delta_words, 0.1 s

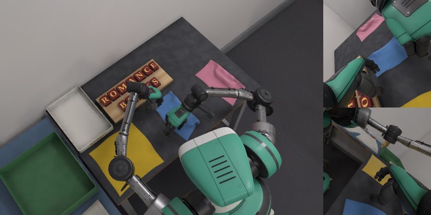R 4 1434 577, -20 97 -16, -75 -25 -61, 45, tips 15 17 124, 23 77 126, 6 77 125, -10 40 66, -21 39 59. L -97 1434 701, -19 97 -17, -76 -26 -60, 45, tips 15 -17 124, 23 -77 125, 7 -77 125, -10 -40 66, -22 -39 60. Base. Camera 1520, -3 90 44, 100 4 0

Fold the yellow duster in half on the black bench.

R right 1 down 1 away 1 tipaway 0 close 1t500500500i501500500m500500500r500500499l500500500 L right 1 down 1 away 1 tipaway 0 close 1t500501500i500500500m499500500r500500500l500500500 B500545501
